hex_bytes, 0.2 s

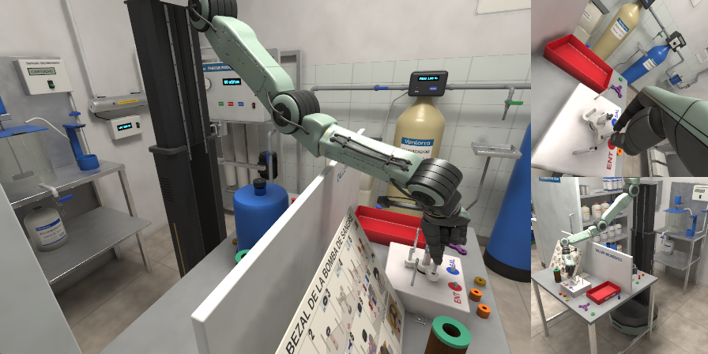R 398 436 509, 13 98 -12, 69 0 72, 0, tips 20 44 148, 22 66 150, 8 54 76, -14 52 67. Base. Camera 576, -2 38 92, 100 5 0

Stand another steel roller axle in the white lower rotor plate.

80180B80F800800800FFF800800800800800800800800800800800800800800800
